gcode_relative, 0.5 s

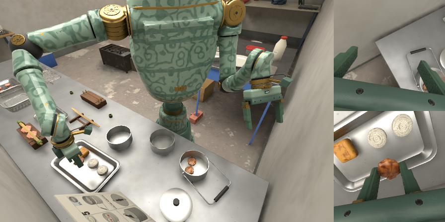R 328 -480 106, 0 0 -100, 85 53 0, 36. L 449 214 270, 57 1 -82, 0 -100 -1, 110. Base. Camera 786 -204 699, -74 16 -66, 23 97 -2

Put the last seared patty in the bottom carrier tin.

T1 G91 G1 X24.4 Y115.8 Z8.1 A0.0 B-0.1 C-15.3 S30.8
